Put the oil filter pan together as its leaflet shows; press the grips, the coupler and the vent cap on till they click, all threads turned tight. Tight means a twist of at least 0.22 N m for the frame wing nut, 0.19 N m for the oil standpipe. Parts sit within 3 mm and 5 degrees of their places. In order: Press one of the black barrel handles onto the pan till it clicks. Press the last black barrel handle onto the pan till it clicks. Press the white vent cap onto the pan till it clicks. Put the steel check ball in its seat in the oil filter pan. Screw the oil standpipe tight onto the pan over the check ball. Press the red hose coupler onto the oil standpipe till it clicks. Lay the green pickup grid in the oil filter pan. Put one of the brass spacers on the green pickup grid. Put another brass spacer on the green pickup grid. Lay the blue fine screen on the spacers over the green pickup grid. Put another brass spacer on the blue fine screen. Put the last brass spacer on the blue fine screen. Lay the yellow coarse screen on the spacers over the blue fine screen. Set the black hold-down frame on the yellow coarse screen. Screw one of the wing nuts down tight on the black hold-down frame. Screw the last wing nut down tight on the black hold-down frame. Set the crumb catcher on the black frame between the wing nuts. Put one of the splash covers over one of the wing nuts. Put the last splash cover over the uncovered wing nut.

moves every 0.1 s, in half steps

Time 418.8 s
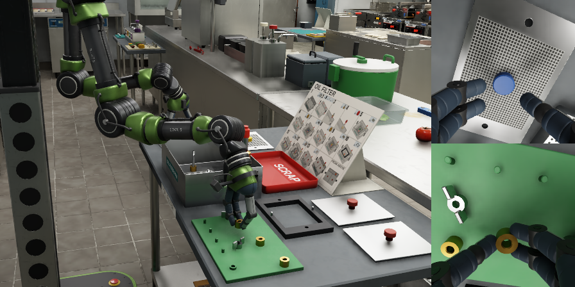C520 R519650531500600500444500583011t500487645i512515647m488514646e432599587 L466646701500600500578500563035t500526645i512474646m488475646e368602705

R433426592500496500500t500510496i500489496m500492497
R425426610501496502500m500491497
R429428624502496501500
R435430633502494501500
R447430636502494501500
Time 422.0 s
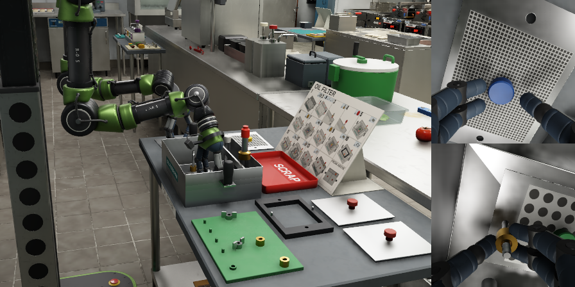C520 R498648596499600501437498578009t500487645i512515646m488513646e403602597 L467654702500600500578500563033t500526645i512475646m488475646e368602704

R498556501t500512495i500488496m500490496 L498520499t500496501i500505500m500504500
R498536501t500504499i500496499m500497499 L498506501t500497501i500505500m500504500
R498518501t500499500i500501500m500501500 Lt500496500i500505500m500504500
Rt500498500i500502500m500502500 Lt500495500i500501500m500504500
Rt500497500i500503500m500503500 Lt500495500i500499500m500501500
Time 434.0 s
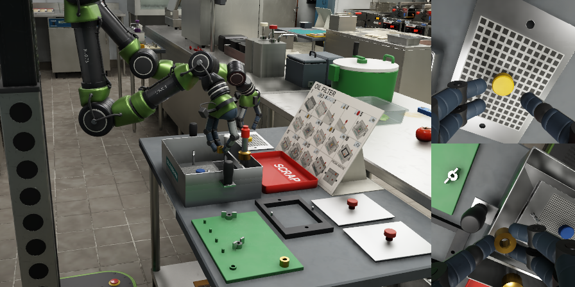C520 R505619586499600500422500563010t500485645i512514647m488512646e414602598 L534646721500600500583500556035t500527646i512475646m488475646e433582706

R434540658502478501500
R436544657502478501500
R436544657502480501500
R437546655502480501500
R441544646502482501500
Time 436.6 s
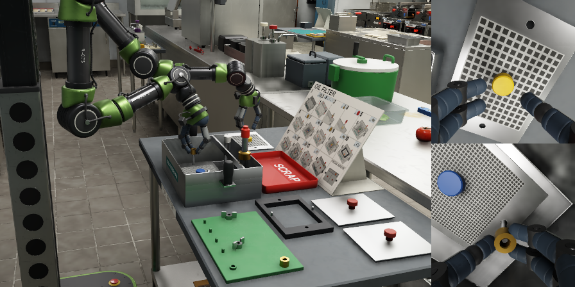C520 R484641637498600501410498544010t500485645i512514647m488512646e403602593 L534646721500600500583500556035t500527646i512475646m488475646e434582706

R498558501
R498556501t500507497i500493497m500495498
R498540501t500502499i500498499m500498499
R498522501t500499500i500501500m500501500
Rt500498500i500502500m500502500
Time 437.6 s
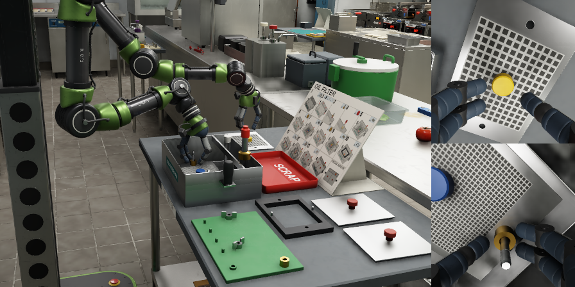C520 R484649637498600501410498544026t500477645i512521647m488520646e401601592 L534647721500600500583500556035t500527646i512475646m488475646e434582706

R500420494t500499500i500501500
R506404484t500502500
R516410457500504500500i500499500
R530430424500508500500
R544446391500512500500
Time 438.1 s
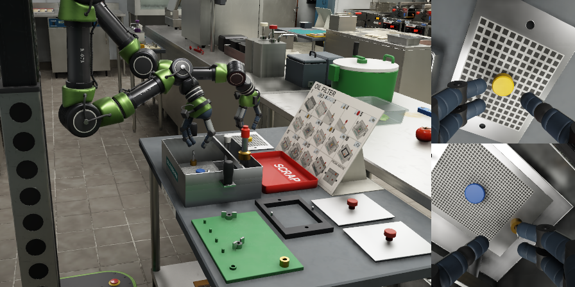C520 R488631628498600501411498546028t500477645i512522646m488522646e403602594 L534646721500600500583500556035t500527646i512475646m488475646e434582706

R552452368500514500500
R558454357498516499500
R559454352498516499500
R561456352498516499500
R561458352498516499500
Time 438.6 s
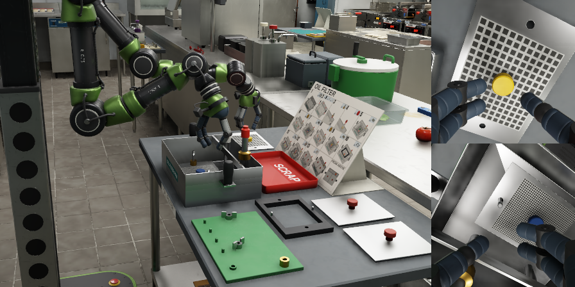C520 R501621598498600502417497556028t500477645i512522646m488522646e408602598 L534646721500600500583500556035t500527646i512475646m488475646e434582706

R560470350498516499500
R561482348498516499500
R561492346498516499500
R561500348498516499500
R560518350498516499500
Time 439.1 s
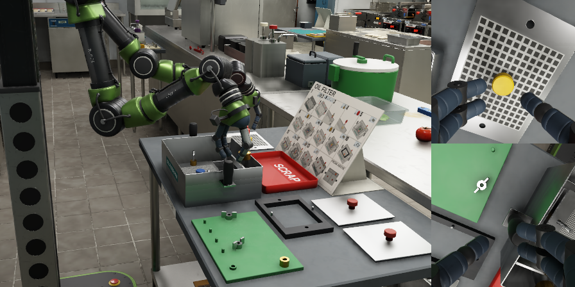C520 R514618568499600502424498565028t500477645i512522646m488522646e425601595 L534646721500600500583500556035t500527646i512475646m488475646e433582706

R559538354498516499500
R558554357498516499500
R558560359498516499500
R559562361498516499500
R557564361497516497500
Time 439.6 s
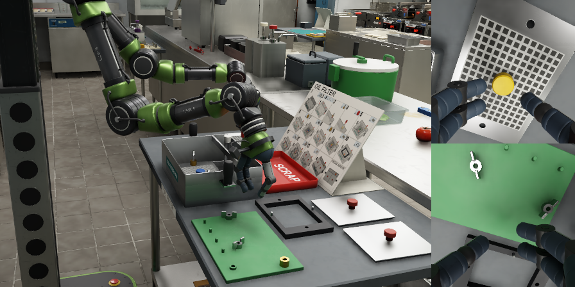C520 R528631534498600502433498574028t500477645i512522646m488522646e440596584 L534646721500600500583500556035t500527646i512475646m488475646e433582706

R557564361497516497500
R557564363497514497500
R556562367498514499500
R552560375498514499500
R542550400498512499500
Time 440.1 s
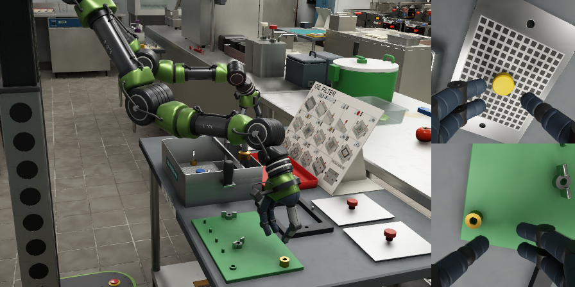C520 R541645504499600502441498581028t500477645i512522646m488522646e457583567 L534646721500600500583500556035t500527646i512475646m488475646e433582706

R529538428497508497500
R515520463
R505508486
hold
hold
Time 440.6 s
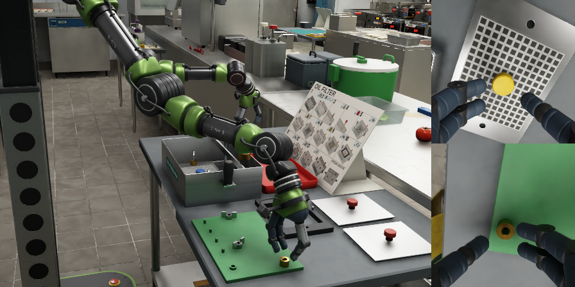C520 R544649497500600501443499582028t500477645i512522646m488522646e464575560 L534646721500600500583500556035t500527646i512475646m488475646e433582707

hold
R497510503
R495524503498500501500
R495532503
R497532503t500504500i500496500m500497500
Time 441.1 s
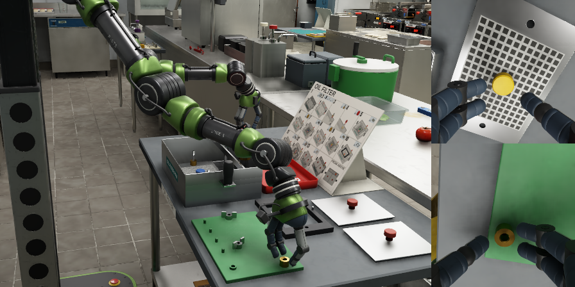C520 R544653497500600500443500582028t500477645i512522646m488522646e465574560 L534646721500600500583500556035t500527646i512475646m488475646e433582706

R497520503t500505500i500495500m500496500
R496510501t500505500
Rt500505500i500495500m500496500
Rt500499500i500495500m500496500
Rt500499500i500495500m500496501
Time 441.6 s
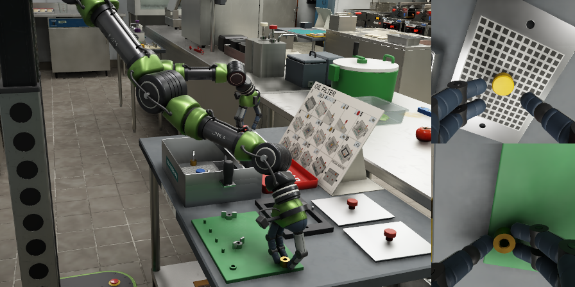C520 R544655497500600500443500582018t500481646i512516647m488516646e466573559 L534646721500600500583500556035t500527646i512475646m488475646e433582707

Ri500495500m500496501
Ri500494500m500495500
R497496503m500494500
R494478510i500499499m500494499
R488458524m500494500
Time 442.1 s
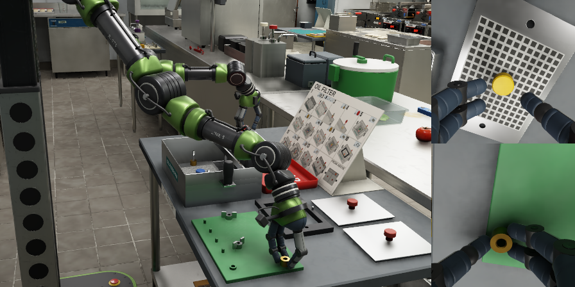C520 R543654498500600500443500582015t500479646i512513647m488510647e465574560 L535646721500600500583500556035t500527646i512475646m488475646e433582706

R473440557t500503499i500497499m500498499
R457432588500498500500t500508497i500493498m500497498
R444430618t500511496i500490497m500495497
R435428633502496501500t500511496i500489496m500494497
R434428641502496501500m500495498
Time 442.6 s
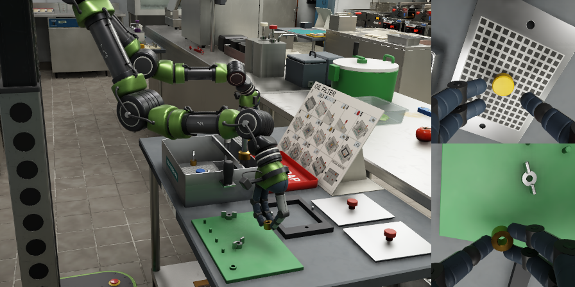C520 R534639519500600500442500582010t500483645i512513647m488507645e450590575 L534646721500600500583500556035t500527646i512475646m488475646e433582707

R432428644502496501500i500488496m500497499
R433428646
R431428646503496503500
R431426646
R431428646503496503500
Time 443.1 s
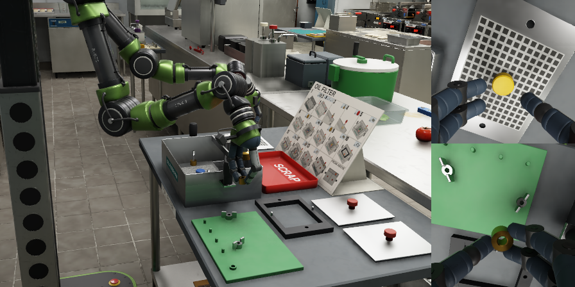C520 R521625547500600500440500580010t500483645i512513647m488507645e434599590 L534646721500600500583500556035t500527646i512475646m488475646e433582706

R431442648502496501500
R430462653502496501500
R429488649502496501500
R432514642503496503500
R438550628
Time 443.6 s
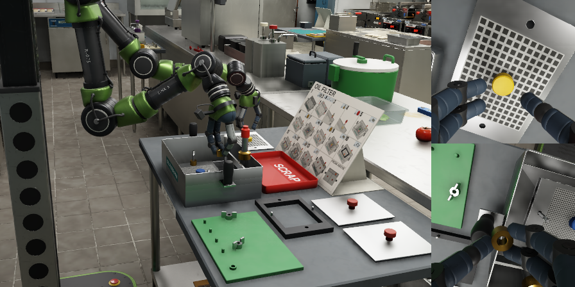C520 R504619581499600501438499578010t500483645i512513647m488507645e418602598 L534646721500600500583500556035t500527646i512475646m488475646e433582706

R447580613
R459590587502498501500i500487494m500498499
R472580559
R485552531502498499500
R493524512
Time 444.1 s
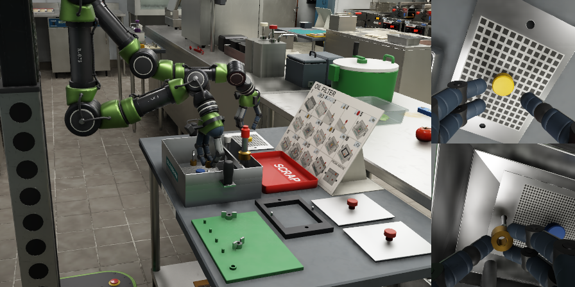C520 R498635596498600501437498578010t500483645i512513647m488507645e405602598 L534646721500600500583500556035t500527646i512475646m488475646e434582706

hold
hold
hold
R498500501501500502500
R499504502502500506500
R499506504502500508500
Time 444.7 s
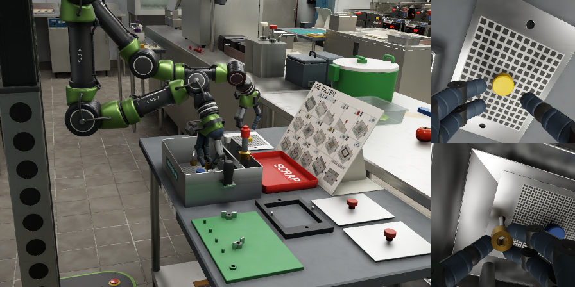C520 R497636597497600502437496578010t500483645i512513647m488507645e405602598 L534646721500600500583500556035t500527646i512475646m488475646e433582706

R499510504
R499512502501500504500
R498512501m500499500
R498510501
hold
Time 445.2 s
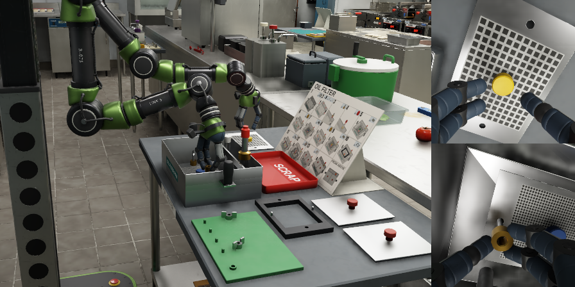C520 R498639597494600503437494578010t500483645i512513647m488507646e406602598 L534646721500600500583500556035t500527646i512475646m488475646e433582706

hold
hold
R498522499 L502518499
R498542499t500513495i500483493m500495498 L505536497
R498558501t500515494i500482492m500494498 L503552497
R498556501t500511496i500486494m500496498 L501552498t500496500i500504500m500503500
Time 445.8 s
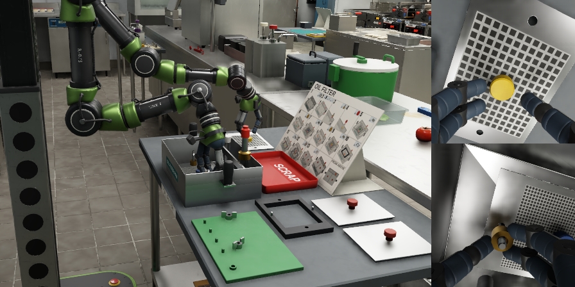C520 R498645597494600503437494578009t500483644i512513647m488506645e405602598 L535652721500600500583500556035t500527646i512475646m488475646e435580706

R498540501t500503499i500495499m500499500 L498536501t500495500i500505500m500504500
R496520501t500499500i500501500m500502500 L498520501t500495500
Rt500497500i500502500m500503500 Lt500495500i500505500m500504500
R496502501t500497500i500503499m500505500 Lt500495500i500505500m500504500
Rt500496500i500504499m500506500 Lt500495500i500500499m500504501
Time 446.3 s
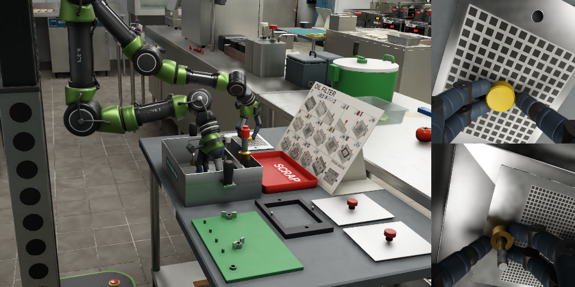C520 R497650597494600503437494577014t500480644i512515647m488508645e404602598 L535656721500600500583500556023t500520646i512480647m488480646e437579706

R500496500t500493501i500508500m500513501 Lt500495500i500499500m500504500
R500478500t500491501i500506500 Lt500496498i500504499m500502499
R500452500t500491501 Lt500491496i500511497m500507497
R498412501t500498501 Lt500485493i500515495m500512495
R498380499t500497500i500506500m500508500 Lt500485493i500515495m500513495
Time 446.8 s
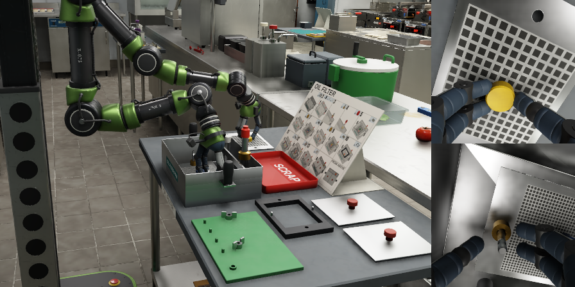C520 R498643597494600503437494578033t500471645i512522647m488521646e405602598 L536657721500600500583500556019t500517645i512481646m488482646e437579706

R498364492t500490500i500515500m500515500 Lt500485494m500512496
R501368481t500481500i500522500m500522500 L496496501
R502398460498502501500t500476500i500526500m500526500 L496476501
R506434434498506499500t500478500i500524500m500524500 L496448501
R509470399498508499500t500487500 L500410500
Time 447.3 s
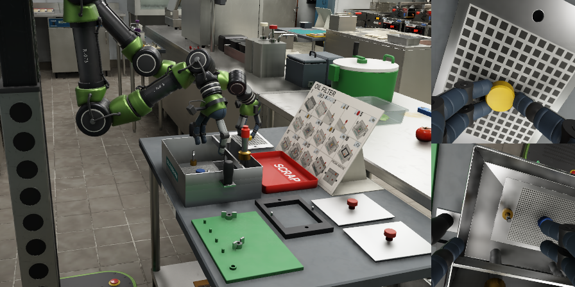C520 R499619591495600502438495578086t500447646i512550647m488550647e413602599 L535654721500600500583500556018t500517644i512481646m488482646e436580706

R512494371499510496500 L498380499
R512522356497510497500 L498362499
R514548356497510495500 L497360497
R514572364497510495500 L492374492
R514588372497508495500 L485392481
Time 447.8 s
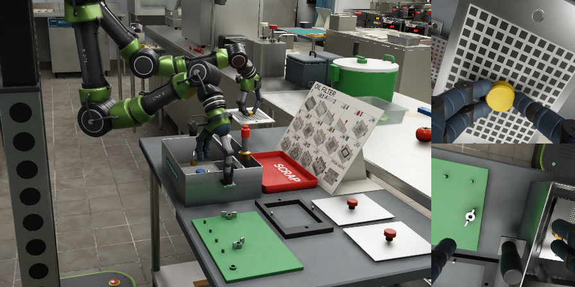C520 R502624562497600502444497583099t500442646i512558647m488558647e417602597 L535627720501600500583499556018t500517644i512481646m488482646e434582706

R510596382497508497500 L466424457501500502500
R510596394495508497500 L447454433
R505580416497506497500 L433478410
R503560439497504497500 L425486396499500502500
R502534467497502497500 L423490388
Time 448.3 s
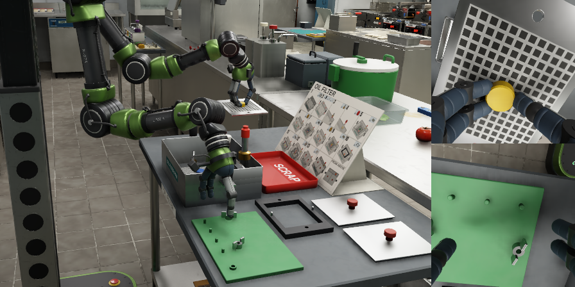C520 R504642542499600501448498585099t500441646i512558647m488558647e420601593 L526617708500600500583500556018t500517644i512481646m488482646e427587700

L425492385499498502500
L428492384499498502500
L432492381499498502500
L437492378
L439492377499498502500
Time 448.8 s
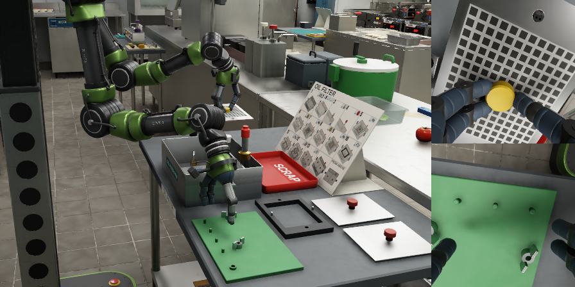C520 R505645539500600500448500586099t500441646i512558647m488558647e420601593 L510616680499600500582501557018t500517644i512481646m488482646e418591691

L443494376
L444496374497498503500
L448498373
L452498372
L458498372499498502500
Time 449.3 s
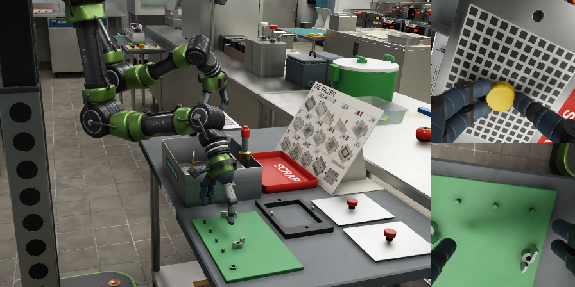C520 R505645539500600500448500586099t500441646i512558647m488558647e420601593 L499616652498600499581503558018t500517644i512481646m488482646e415591682

L462502371
L465516373
L468534378
L472556394498500501500
L480570414
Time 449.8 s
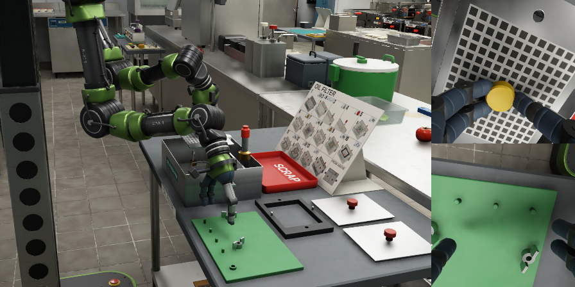C520 R505645538500600500448500586099t500441646i512558647m488558647e420601593 L492622625497600499581503559018t500517644i512481646m488482646e415586669

L486572446
L493564473498500501500
L496540491
hold
hold
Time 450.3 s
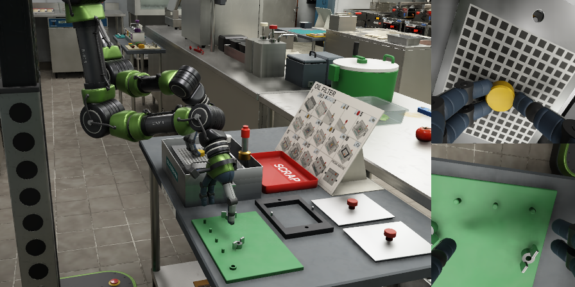C520 R505645539500600500448500586099t500441646i512558647m488558647e420601593 L491634617496600498581504559018t500517644i512481646m488482646e415585666

hold
L499498502
L499500502501498498500
L500504500501498496500
L500506500501498496500
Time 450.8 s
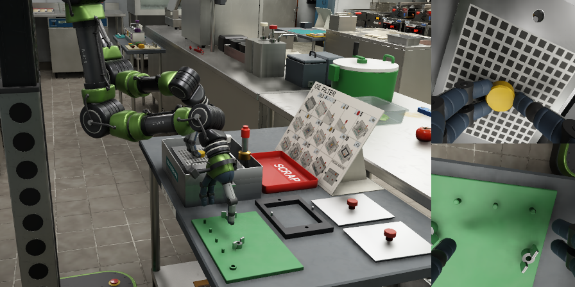C520 R505645539500600500448500586099t500441646i512558647m488558647e420601593 L491635617498600498580503560018t500517644i512481646m488482646e415585666

L498508501
L498510501
L498510501
L498510501
L497506503
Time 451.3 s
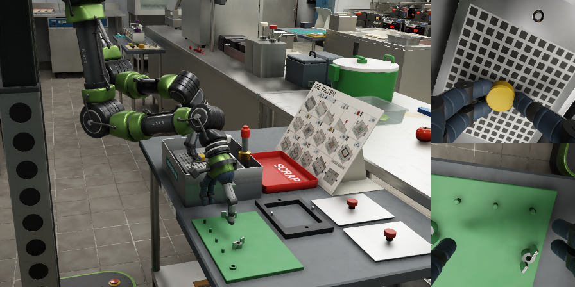C520 R505645539500600500448500586099t500441646i512558647m488558647e420601593 L491638617498600498580502560018t500517644i512481646m488482646e415585666

L497502503
hold
hold
L498510501
L498524501
L498534501
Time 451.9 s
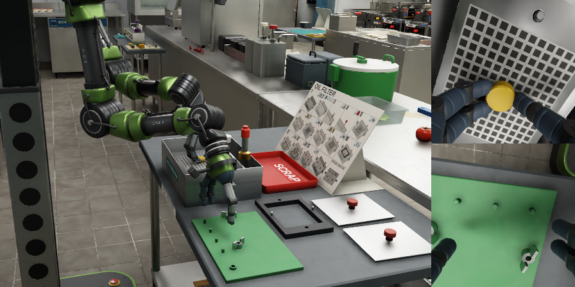C520 R505645539500600500448500586099t500441646i512558647m488558647e420601593 L491639617498600498580502560018t500517644i512481646m488482646e415585666

L496534501t500490497i500511497m500509497
L496524501t500496499i500504499m500503499
L496512501t500501500i500499500m500499500
Lt500502500i500498500m500498500
Lt500503500i500497500m500497500
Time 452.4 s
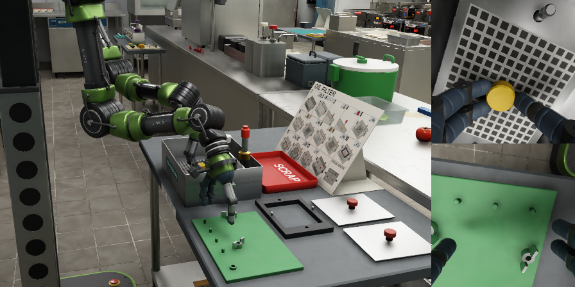C520 R505645539500600500448500586099t500441646i512558647m488558647e420601593 L491645617498600498580502560022t500519645i512479647m488481646e415585666

Lt500504500i500496500m500496500
R501498502 L499496502t500507500i500496500m500495500
R521498511500504500500 L498476507t500508501
R549498522500506500500 L495452514500498500500t500499501i500505500m500503501
R589496541500512500500 L485430539500492500500t500494499i500505499m500504500
